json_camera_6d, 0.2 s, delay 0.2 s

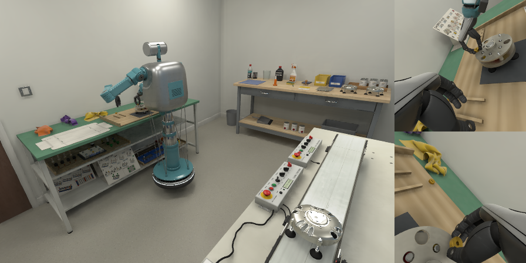R -674 -315 2344, 5 91 40, -85 -18 50, 18, tips 16 30 125, 24 62 126, 6 64 125. L -806 -268 2100, 5 91 40, 7 40 -91, 34, tips 15 -22 124, 24 -71 125, 7 -71 125. Base. Camera 739, -4 -91 -41
{"right": {"position": [-0.674, -0.315, 2.344], "rotation": [-0.530, 0.365, -0.765, -0.847, -0.179, 0.501], "gripper": 0.018, "thumb": [0.016, 0.030, 0.125], "index": [0.024, 0.062, 0.126], "middle": [0.006, 0.064, 0.125]}, "left": {"position": [-0.806, -0.268, 2.100], "rotation": [0.997, -0.068, 0.042, 0.066, 0.401, -0.914], "gripper": 0.034, "thumb": [0.015, -0.022, 0.124], "index": [0.024, -0.071, 0.125], "middle": [0.007, -0.071, 0.125]}, "base": [0.000, 0.000, 0.000]}

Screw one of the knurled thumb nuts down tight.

{"right": {"position": [-0.674, -0.315, 2.345], "rotation": [-0.995, 0.078, -0.064, -0.091, -0.405, 0.910], "gripper": 0.003, "thumb": [0.016, 0.034, 0.124], "index": [0.023, 0.059, 0.125], "middle": [0.006, 0.062, 0.125]}, "left": {"position": [-0.807, -0.268, 2.100], "rotation": [0.997, -0.068, 0.042, 0.066, 0.402, -0.913], "gripper": 0.034, "thumb": [0.015, -0.022, 0.124], "index": [0.024, -0.072, 0.126], "middle": [0.007, -0.071, 0.125]}, "base": [0.000, 0.000, 0.000]}
